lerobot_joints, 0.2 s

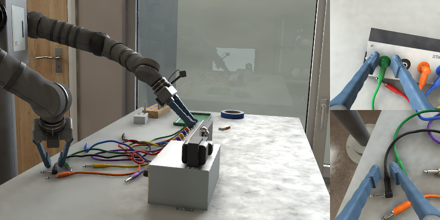R joints 71 94 -107 106 -76 68 -126, 289 -423 25, -8 58 -81, 99 14 0, 19. L joints 76 -4 -99 55 -149 55 45, 736 -137 75, 64 -24 -73, -35 -94 0, 25. Camera 477 -1558 388, 11 98 -18, 99 -11 2
{"right_j1.pos": 70.6, "right_j2.pos": 93.6, "right_j3.pos": -107.4, "right_j4.pos": 106.0, "right_j5.pos": -75.7, "right_j6.pos": 67.9, "right_j7.pos": -126.4, "right_grip.pos": 16, "left_j1.pos": 76.0, "left_j2.pos": -3.8, "left_j3.pos": -98.9, "left_j4.pos": 54.8, "left_j5.pos": -149.1, "left_j6.pos": 54.6, "left_j7.pos": 45.0, "left_grip.pos": 20}

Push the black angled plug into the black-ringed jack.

{"right_j1.pos": 69.9, "right_j2.pos": 93.0, "right_j3.pos": -108.0, "right_j4.pos": 106.2, "right_j5.pos": -75.1, "right_j6.pos": 65.9, "right_j7.pos": -125.7, "right_grip.pos": 16, "left_j1.pos": 76.0, "left_j2.pos": -3.8, "left_j3.pos": -98.9, "left_j4.pos": 54.8, "left_j5.pos": -149.1, "left_j6.pos": 54.5, "left_j7.pos": 45.0, "left_grip.pos": 20}
